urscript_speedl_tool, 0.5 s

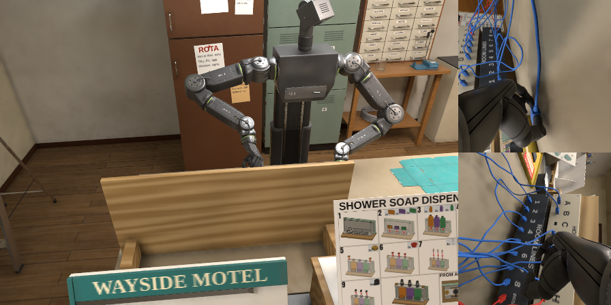R 53 835 1137, -43 68 -59, 81 0 -59, 16, tips 14 19 90, 14 60 91, 5 37 62, -9 34 55, -18 33 50. L 471 1016 1200, 38 68 -63, 86 0 51, 4, tips 15 -26 90, 16 -50 91, 5 -37 57, -8 -34 51, -18 -33 46. Base. Camera 1019, -2 54 84, 100 4 0

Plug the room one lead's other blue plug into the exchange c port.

speedl(in_tool([0.000, 0.000, 0.000, 0.00, 0.00, 0.00]), a=5) # right
rq_move(203) # right
set_thumb([0.000, 0.000, 0.000]) # right
set_index([0.000, 0.000, 0.000]) # right
set_middle([0.000, 0.000, 0.000]) # right
set_ring([0.000, 0.000, 0.000]) # right
set_little([0.000, 0.000, 0.000]) # right
speedl(in_tool([-0.021, -0.001, -0.021, 0.00, 0.00, 0.00]), a=5) # left
rq_move(255) # left
set_thumb([0.000, 0.002, 0.002]) # left
set_index([0.000, 0.000, 0.002]) # left
set_middle([0.000, -0.002, -0.005]) # left
set_ring([0.000, -0.002, -0.006]) # left
set_little([-0.001, -0.002, -0.003]) # left
set_base([0.000, 0.000, 0.000])
